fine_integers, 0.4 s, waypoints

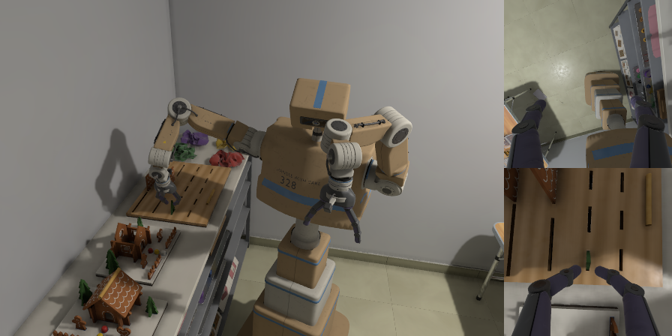R 187 -572 82, -33 -10 -94, -31 95 0, 20, tips 0 -18 146, 0 18 146. L 398 187 401, 0 0 -100, 0 -100 0, 126, tips 0 75 146, 0 -74 147. Base. Camera 1249 364 1094, -76 -39 -51, -47 88 3
18745,-57232,8244,4333,-27621,763,1993,0,-1841,14604,0,1812,14632,39819,18657,40085,-31403,-1,31,12610,0,7455,14602,0,-7406,14654,0,0,0

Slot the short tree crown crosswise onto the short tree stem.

18745,-57191,3936,4337,-27581,776,2005,0,-1839,14609,0,1903,14642,39835,18628,40081,-31402,0,43,12610,0,7455,14602,0,-7406,14654,-12,-8,-2
